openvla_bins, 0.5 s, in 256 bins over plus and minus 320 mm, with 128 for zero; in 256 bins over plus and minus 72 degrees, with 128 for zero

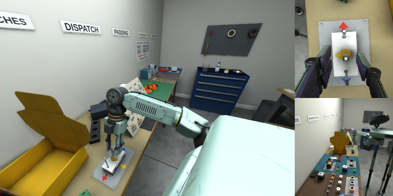R -153 229 448, -15 97 20, -90 -22 38, 42. Base. Camera 524, 0 -87 -50

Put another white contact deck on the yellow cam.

108 101 132 132 161 139 206 128 128 128
